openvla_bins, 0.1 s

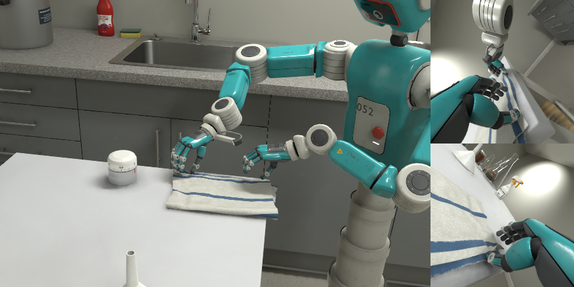R -63 56 1055, -30 95 8, -68 -16 -71, 26, tips 10 13 82, 14 49 83, 2 49 83, -8 49 80, -18 50 72. L 88 62 1051, -45 78 44, 88 46 9, 30, tips 10 -11 82, 14 -51 83, 2 -51 83, -8 -51 80, -18 -53 72. Camera 1452, 4 -90 -43

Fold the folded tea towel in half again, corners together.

128 129 129 128 128 128 106 128 128 128 128 128 128 128 128 128 128 128 128 128 128 128 128 130 129 128 128 128 121 128 128 128 128 128 128 128 128 128 128 128 128 128 128 128
